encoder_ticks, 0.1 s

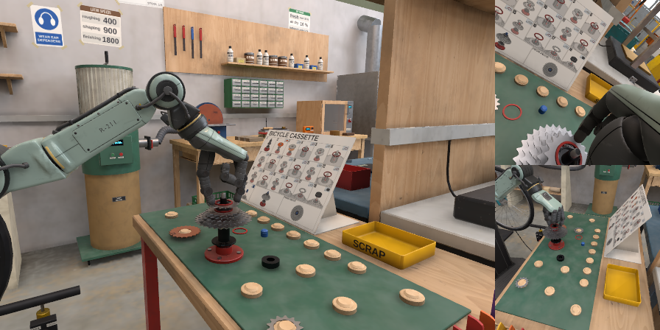R joints -4 7 114 0 -84 0, 599 58 144, 1 0 -100, 100 8 1, 27, tips 19 24 149, 20 87 150, 8 55 75, -13 51 67. Torso joints 780. Base. Camera 456 -625 340, 27 95 -18, 96 -28 0
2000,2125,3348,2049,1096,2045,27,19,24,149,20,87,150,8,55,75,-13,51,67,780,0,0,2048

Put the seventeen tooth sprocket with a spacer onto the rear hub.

2000,2121,3341,2049,1107,2045,12,21,43,145,23,69,146,8,55,75,-13,51,67,780,0,0,2048
